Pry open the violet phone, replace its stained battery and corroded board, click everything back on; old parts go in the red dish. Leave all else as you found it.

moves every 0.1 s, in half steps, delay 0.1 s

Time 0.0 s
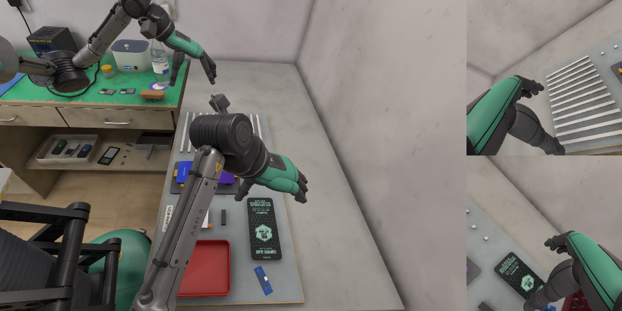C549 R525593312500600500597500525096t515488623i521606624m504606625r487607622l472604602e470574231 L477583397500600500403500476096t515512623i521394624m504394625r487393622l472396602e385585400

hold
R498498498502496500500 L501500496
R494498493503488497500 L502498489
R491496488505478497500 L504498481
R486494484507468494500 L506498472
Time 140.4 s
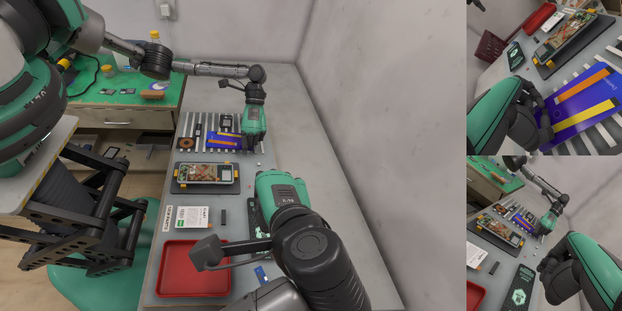C549 R520587301500597526497474596000t521544581i518547624m506544574r490540566l478538560e450573236 L519627377499600497506503600007t517469605i518439607m506456565r490458558l479459552e445585423

Lt500504501i500499500
Lt501501502i500499501m500501510r500502508l500502507
Lt500498500i500503499m500501509r500502507
Lt501491498i501509497m500500504r500501503l500501503
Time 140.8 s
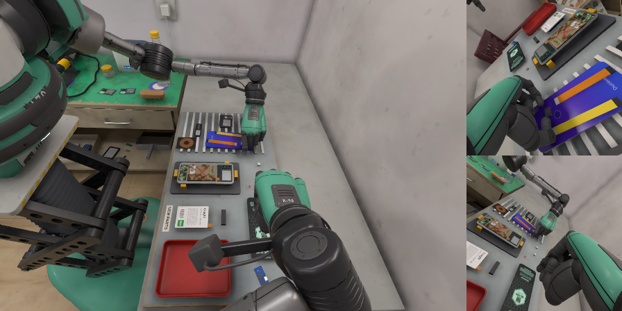C549 R520587301500597526497474596000t521544581i518547624m506544574r490540566l478538560e450573236 L519627377500600497506503600011t517472606i518436607m506457570r491459562l479460556e445585423

Lt502486494i503514493m500500497r500500497l500500498
Lt500501502i499497502m500500502r500500502l500500501
L500490498t500502502i499496502m500500502r500500502l500500502
L497472497t500503502i499495502m500499504l500500502
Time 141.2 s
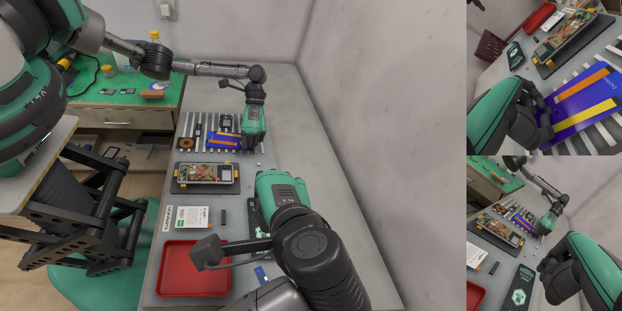C549 R520587301499597526497474596000t521544581i518547624m506544574r490540566l478538560e450573236 L520627377499600497506503600003t518467605i519441606m506457571r491460563l479461557e445585423

L490460480500498498500t500501501i499498501r500500501l500500501
L475460450500496498500m500500501
L462470428500494500500i500501500
L456484419
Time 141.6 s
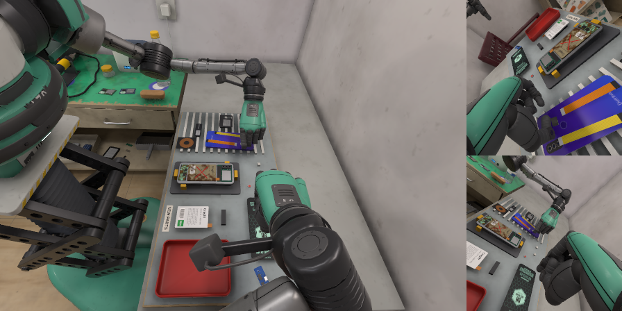C549 R520587301499597526497474596000t521544581i518547624m506544574r490540566l478538560e450573236 L516619370500600497504503600008t518469607i518436608m506456574r491460566l478461559e443586424

L456496417500496500500
L456498417500494500500
L456498419500494500500
L456498417498494500500
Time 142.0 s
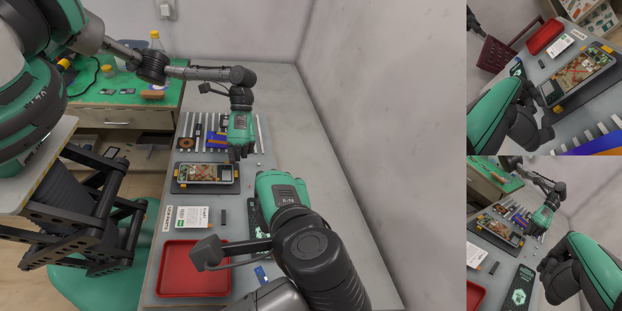C549 R520587301499597526497474596000t521544581i518547624m506544574r490540566l478538560e450573236 L507619354500600498501502600007t518469607i518437608m506457574r491460566l478461559e441590421

L463502430
L473504452500498500500
L486506474500498500500
L494504489
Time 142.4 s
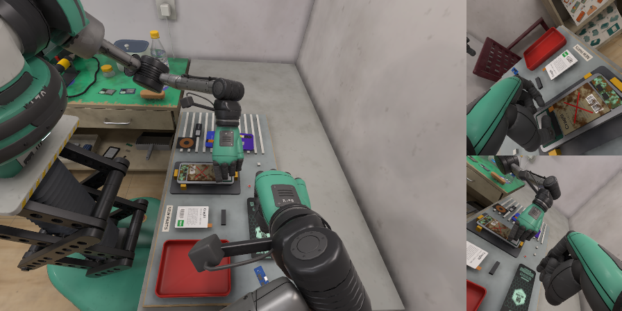C549 R520587301499597526497474596000t521544581i518547624m506544574r490540566l478538560e450573236 L499619340500600498498502600007t518469607i518437608m506457574r491460566l478461559e440593417

hold
hold
hold
L500508502
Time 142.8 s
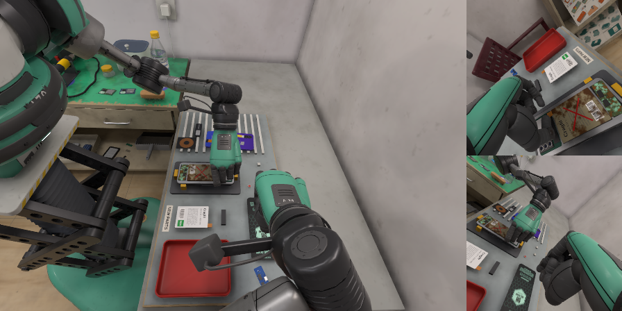C549 R520587301499597526497474596000t521544581i518547624m506544574r490540566l478538560e450573236 L499620338500600497497503600007t518469607i518437608m506457574r491460566l478461559e440593416

L502518502
L502518500
L500514500
L500510500
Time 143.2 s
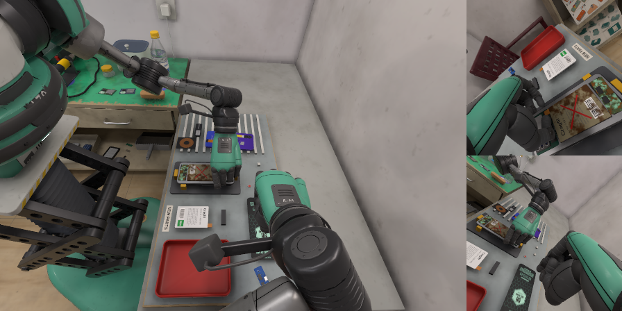C549 R520587301499597526497474596000t521544581i518547624m506544574r490540566l478538560e450573236 L499623338500600497497503600007t518469607i518437608m506457574r491460566l478461559e440594416

L500508500
hold
hold
Lt500498500i500503500
Lt500496500i501505500
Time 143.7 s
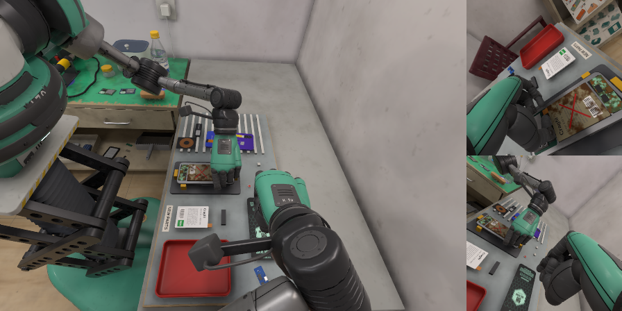C549 R520587301500597526497474596000t521544581i518547624m506544574r490540566l478538560e450573236 L499624339500600497497503600007t518469606i518438608m506457574r491460566l478461559e439594416

hold
Lt500497501i501505500
Lt500498501i500505500
Lt500498501i499500500
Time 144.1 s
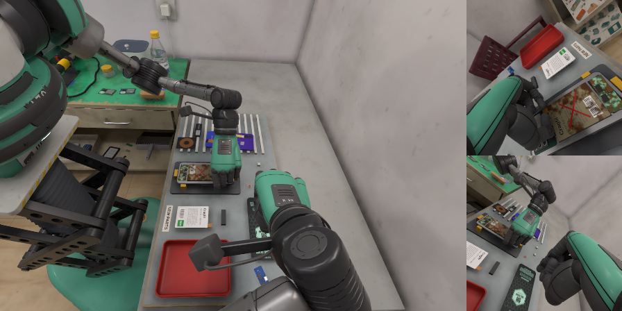C549 R520587301500597526497474596000t521544581i518547624m506544574r490540566l478538560e450573236 L499624338500600497497503600001t518465606i519442608m506457574r491460566l478461559e439594416

Lt500498500
Lt500497500
hold
Lt500497501
Lt500501500i501503499
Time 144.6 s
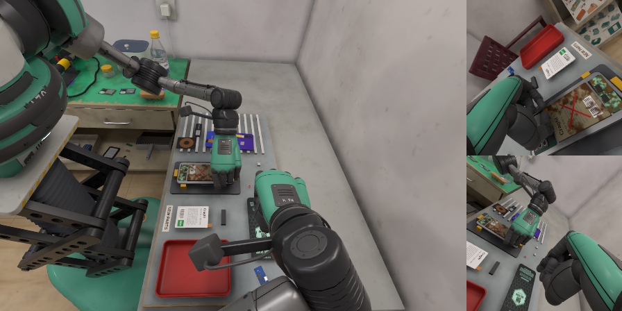C549 R520587301500597526497474596000t521544581i518547624m506544574r490540566l478538560e450573236 L499624339500600497497503600000t518462606i518442608m506457574r491460566l478461559e439594416

Lt500496497i501507496m500500498r500500498l501500498
Lt501490494i502512493m500500497r500500497
Lt502485492i503515491m500500497l501500497
Li503514491m500500497r499500497
Li503515491m500500497r499500497l501500497
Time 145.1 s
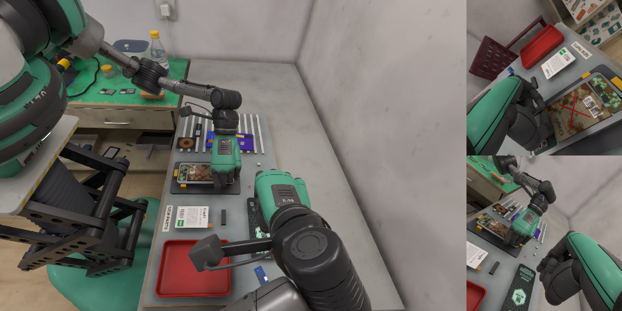C549 R520587301500597526497474596000t521544581i518547624m506544574r490540566l478538560e450573236 L499624338500600497498503600000t518463605i518443608m506457572r491460563l479461557e439594416

Lt502485491m500500497
Lm500500497r500500497l500500498
Lm500500497l500500498
hold
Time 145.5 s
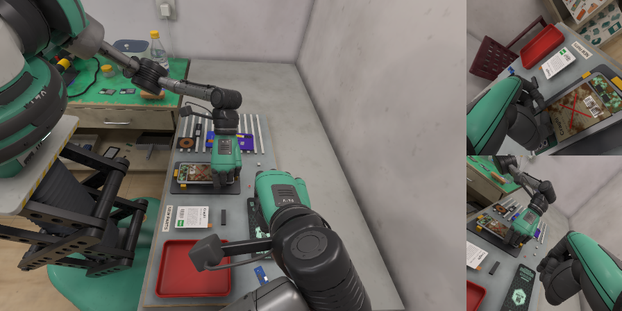C549 R520587301500597526497474596000t521544581i518547624m506544574r490540566l478538560e450573236 L499624338500600497497503600000t518463606i519443608m506457567r490460560l479461554e439594416

L498502500m500500497r500499498l500499498
L498500500
L498498500
Lm500499498r500499499l500499499
L498496500
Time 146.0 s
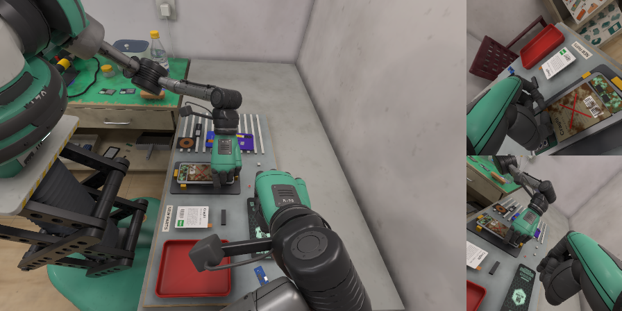C549 R520587301499597526497474596000t521544581i518547624m506544574r490540566l478538560e450573236 L499624338500600497497503600000t518463606i519443608m506456564r490459557l478460552e439594416

L498494500
Lm500499500r500499499l500499499
L500494500
L500494500
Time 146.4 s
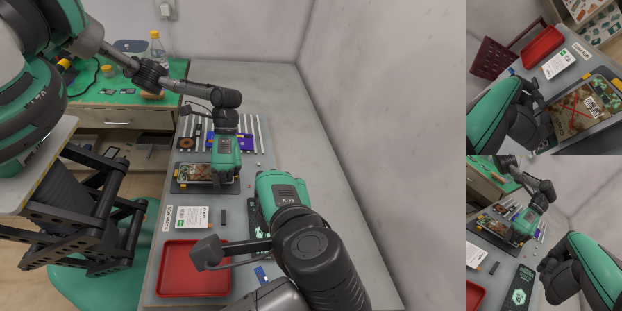C549 R520587301500597526497474596000t521544581i518547624m506544574r490540566l478538560e450573236 L499623338500600497497503600000t518463606i519443608m506455563r490458556l478459551e439594416

hold
L498496500
L498496500
hold
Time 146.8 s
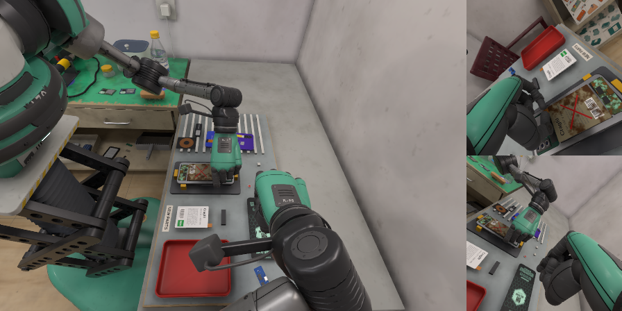C549 R520587301499597526497474596000t521544581i518547624m506544574r490540566l478538560e450573236 L499622338500600497497503600000t518463606i519443608m506455563r490458556l478458551e440594416

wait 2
Lt501492495i501508495
Lt501500500i500501500
Lt500501500i500499500
Lt500502500i500498500
Lt500505500i500495500m500501502r500501502l500501501
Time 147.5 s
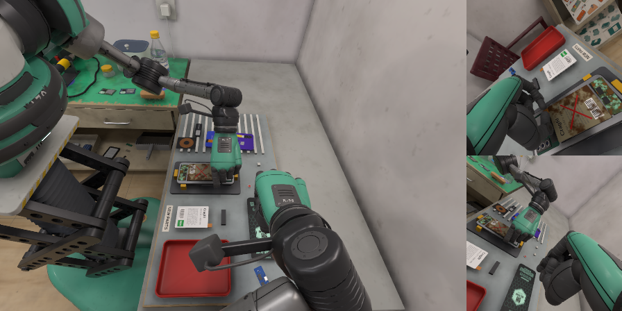C549 R520587301499597526497474596000t521544581i518547624m506544574r490540566l478538560e450573236 L499622338500600497497503600000t519463606i519443609m506455563r490458556l478458551e440594416

Lt499510500i499490499m500501506r500501504l500501504
Lt499514501i498487499m500502507l501502506
Lt497516502i497484499m500501507r500501506l501501504
Lt496516506i497484505m500500505
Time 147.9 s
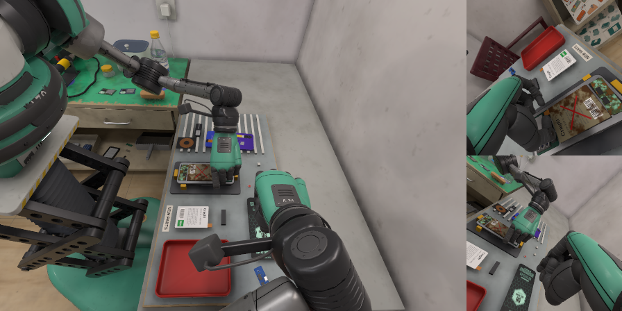C549 R520587301499597526497474596000t521544581i518547624m506544574r490540566l478538560e450573236 L499622338500600497497503600013t518473606i518434608m506456568r490459559l478460554e440594416

Lt497511505m500500504r500501505l500500502
Li499495504r500500502
Lr500500502
Ll500500502
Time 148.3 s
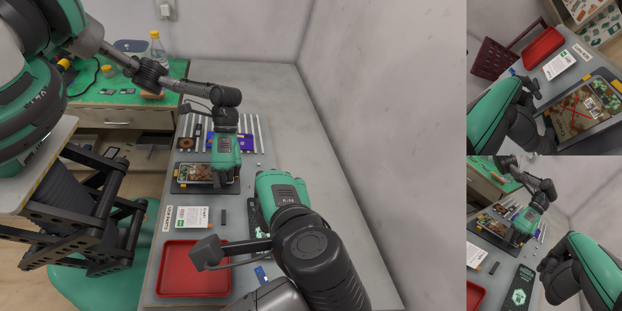C549 R520587301500597526497474596000t521544581i518547624m506544574r490540566l478538560e450573236 L499622338500600497497503600036t514488612i515418613m506457574r490460565l478460557e440594416

hold
L498494502t501501500
L497486503l501501501
L487480507
L468484513502500500500
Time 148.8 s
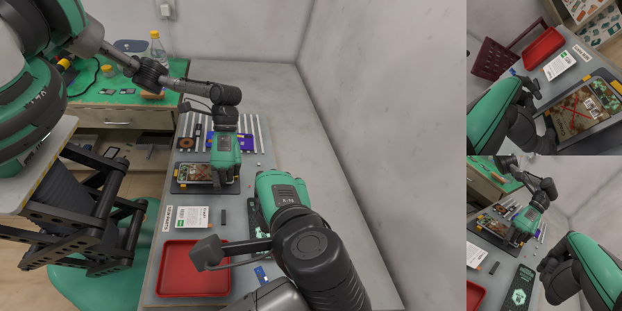C549 R520587301499597526497474596000t521544581i518547624m506544574r490540566l478538560e450573236 L499621339500600497497503600036t515489612i515418613m506457574r490460566l478461559e440594417

L455492518504500499500
L451496521
L459500517502500502500
L474504512
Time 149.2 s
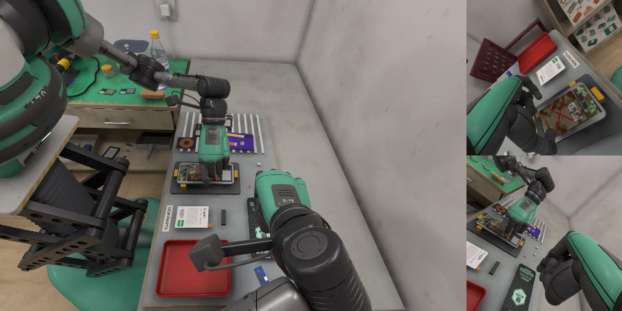C549 R520587301499596526497474596000t521544581i518547624m506544574r490540566l478538560e450573236 L490618342501600499497501600036t515489612i515418613m506457574r490460566l479461560e435594422

L487504505
hold
L498500500
hold
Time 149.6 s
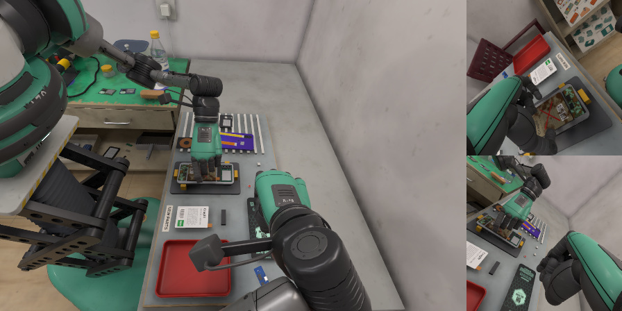C549 R520587301499597526497474596000t521544581i518547624m506544574r490540566l478538560e450573236 L486619344500600500497500600036t515489612i515418613m506457574r490460566l479461560e432594425

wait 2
L500506500
L500512500502498500500
L500514500
L500514500
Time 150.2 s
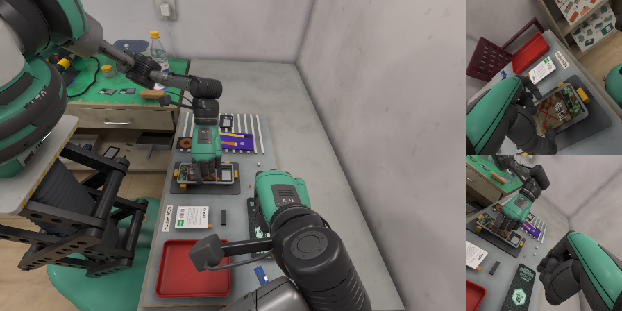C549 R520587301499597526497474596000t521544581i518547624m506544574r490540566l478538560e450573236 L486621344500600501497499600036t515489612i515418613m506457574r490460566l479461560e432595425

L500512500
L500508500
hold
hold
Lt501494495i501505495
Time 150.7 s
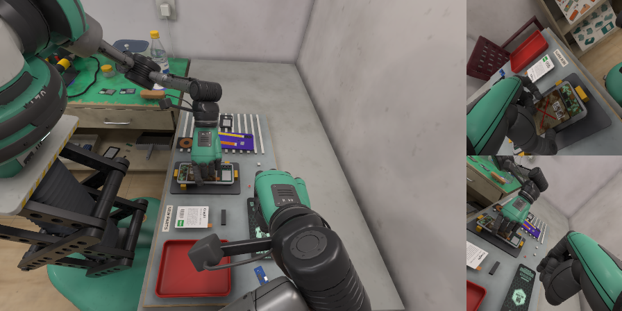C549 R520587301500597526497474596000t521544581i518547624m506544574r490540566l478538560e450573236 L487623344500600501497500600036t515489612i515418613m506457574r490460566l479461560e431595425

hold
Li500502498
Lt499501502
Lt499498502i500505500m500500499r500500499l500499498
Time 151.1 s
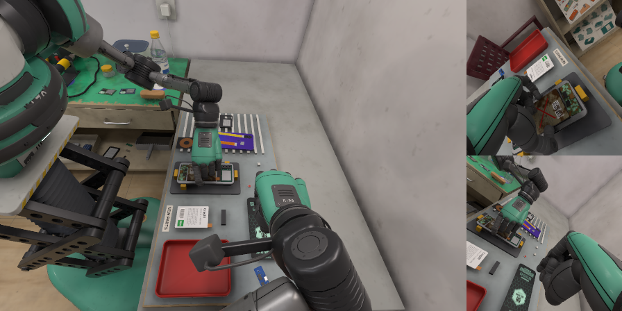C549 R520587301499597526497474596000t521544581i518547624m506544574r490540566l478538560e450573236 L487623344500600501497499600032t516485608i516420609m506457574r490460566l479461560e431595424

Lm500500497r500500497l500500497
Lt500497500
Lm500500497r500500497l500500497
Lt500496499m500500497r500500497
Lm500500497
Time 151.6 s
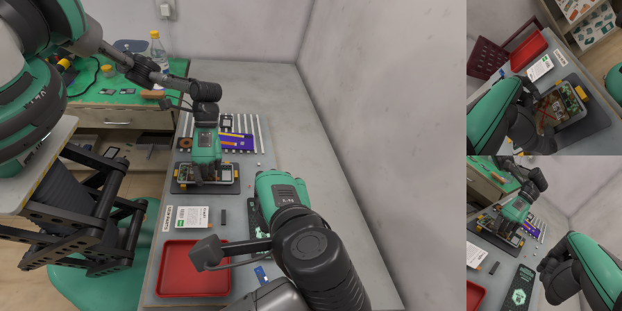C549 R520587301500597526497474596000t521544581i518547624m506544574r490540566l478538560e450573236 L487623344500600501497499600032t515485610i515421610m506457571r491460563l479461557e431595424

Lr499499498l500499499
L500500500
L500498500
L500496500
L500492500
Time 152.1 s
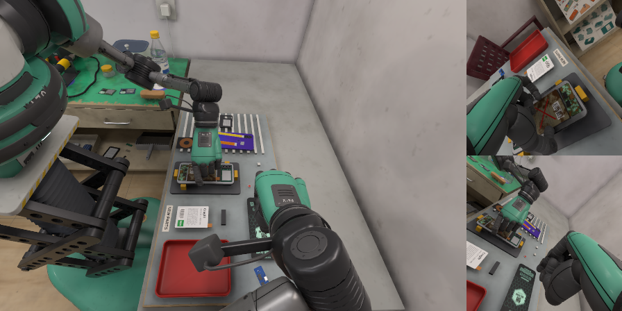C549 R520587301499597526497474596000t521544581i518547624m506544574r490540566l478538560e450573236 L487623344500600501496499600032t515485609i515421610m506457568r490459560l478460555e431595424

L500490500t500495499i501506498m500499498r500499499l501500499
L500488500
L500488500t500494499i501507498m500500497r500499498l500499498
L500486500
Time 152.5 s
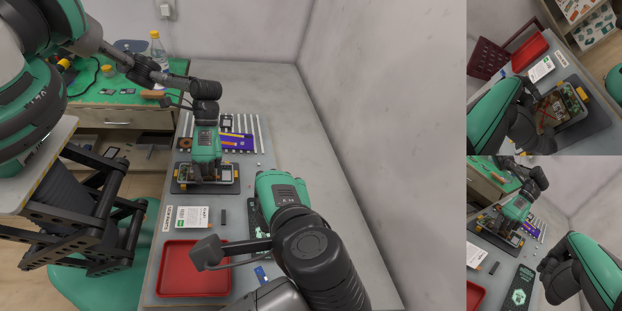C549 R520587301499597526497474596000t521544581i518547624m506544574r490540566l478538560e450573236 L487621344500600501496499600032t515486609i516421609m506456567r490459559l479460554e432595425

L500488500t501493499m500499498r500499498l500499498
hold
hold
Lt500493499m500500499r500499499l500500499
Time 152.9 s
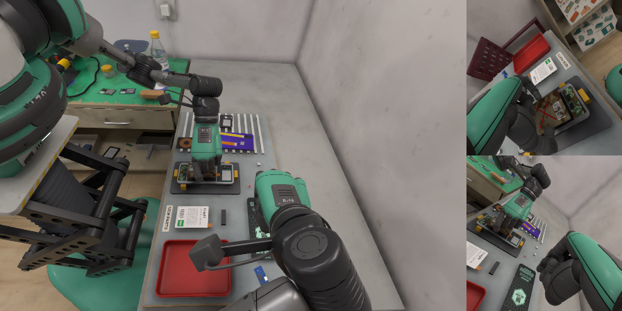C549 R520587301499597526497474596000t521544581i518547624m506544574r490540566l478538560e450573236 L487619344500600501497499600033t516486609i516421609m506455564r490458557l478458552e432594425

hold
L500494490
L502488471
L505488446
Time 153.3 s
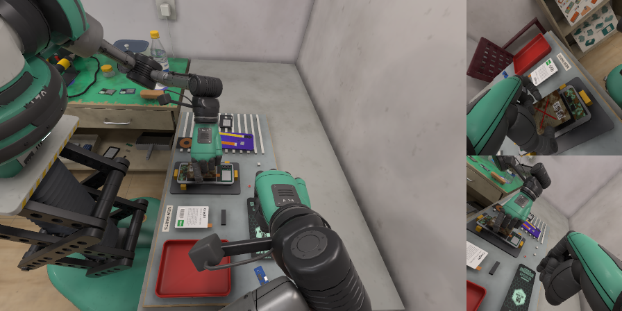C549 R520587301499597526497474596000t521544581i518547624m506544574r490540566l478538560e450573236 L487619342500600501496499600032t516486610i516421609m506455563r490457556l478458551e433594424

L508492421
L510494404
L509496400
L509498400
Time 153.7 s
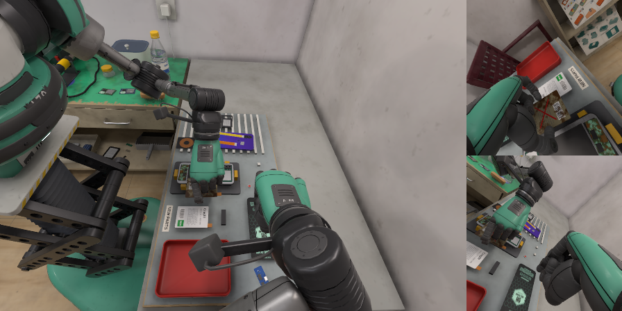C549 R520587301499597526497474596000t521544581i518547624m506544574r490540566l478538560e450573236 L489617322500600501497499600032t516486610i516421609m506455563r490457556l478458551e442595408

L509500400
L507500400
L507498400498500500500
L509502400
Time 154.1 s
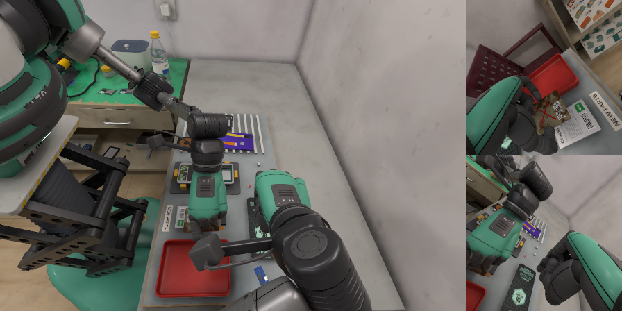C549 R520587301500597526497474596000t521544581i518547624m506544574r490540566l478538560e450573236 L491617304500600501497499600032t516486610i516421609m506455563r490457556l478458551e447594395

L509508400498502498500e523472426
L508516421e526466451
L505524456e521474483
L503530485e513486503
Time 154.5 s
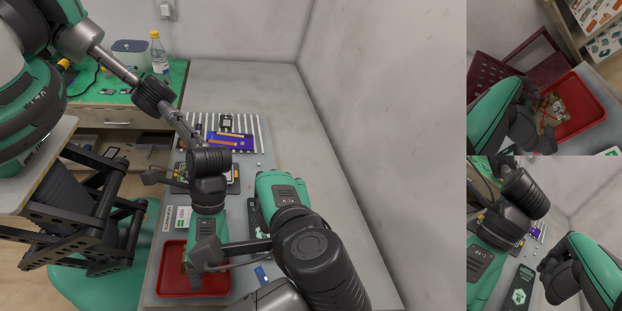C549 R520587301499597526497474596000t521544581i518547624m506544574r490540566l478538560e450573236 L493621284500600501498499600032t516486610i516421609m506455563r490457556l478458551e454587380

L500532498e509490512
L500526502e509492512
L500520502e506494509
L500514500e506494507
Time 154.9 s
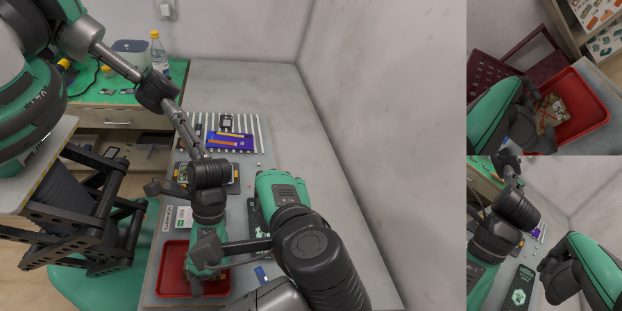C549 R520587301500597526497474596000t521544581i518547624m506544574r490540566l478538560e450573236 L493626284500600500497500600032t516486610i516421609m506455563r490457556l478458551e455585381

L500508500e505492505
L498508502e503496505
hold
L500508502
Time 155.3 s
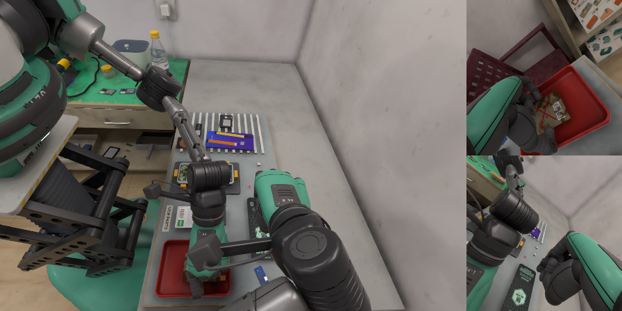C549 R519587301500597526497474596000t521544581i518547624m506544574r490540566l478538560e450573236 L493627284500600501497499600032t515486609i516421609m506455563r490457556l478458551e457583382

hold
hold
L498504502t500496499i500503499
L498500502t499500500i500501500
L500498502t500501502i500499502
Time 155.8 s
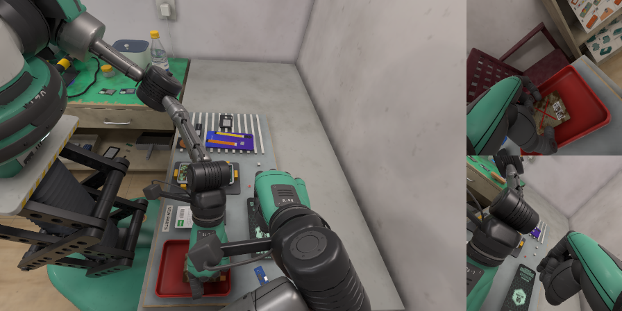C549 R520587301499597526497474596000t521544581i518547624m506544574r490540566l478538560e450573236 L493627284500600501497499600032t515485609i515421609m506455563r490457556l478458551e457583382

L500496502t500502503i500498503
L500496502t500503505i500497505
Li500497505
Lt499501503
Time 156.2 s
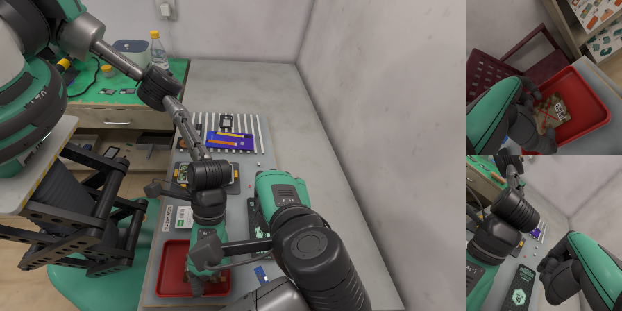C549 R520587301500597526497474596000t521544581i518547624m506544574r490540566l478538560e450573236 L493626284500600500497500600037t515488615i515417616m506455563r490457556l478458551e457583382

Lt498502503
L498496500t500500498i500502495m500501511r500503510l501503509
L498476500t502493491i501508492
L497456507t502490491i501511493
L488454539t501491494i501510497
L477464574t501493498i501509499
